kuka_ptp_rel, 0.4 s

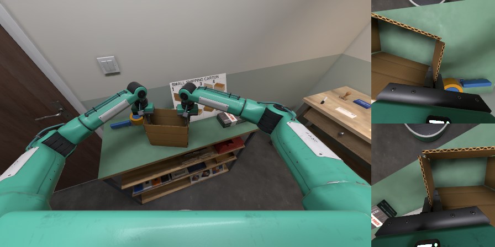R joints 74 15 -82 79 75 -90 -120, 632 -10 145, -1 1 -100, -5 100 1, 3. L joints 60 36 -61 89 67 -99 -132, 639 228 147, -1 -1 -100, -6 100 -1, 3. Torso joints 751. Base. Head 0 48. Camera 132 0 690, 67 0 -74, 0 -100 0

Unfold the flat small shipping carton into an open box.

R: PTP_REL {A1 0.20, A2 0.13, A3 0.25, A4 0.49, A5 0.28, A6 -0.33, A7 0.16}
R: GRIP(0.0)
L: PTP_REL {A1 0.23, A2 0.04, A3 0.23, A4 0.28, A5 0.47, A6 -0.43, A7 0.01}
L: GRIP(0.0)
SET_base({forward 0.1, left 0.0, turn_left 0.04})
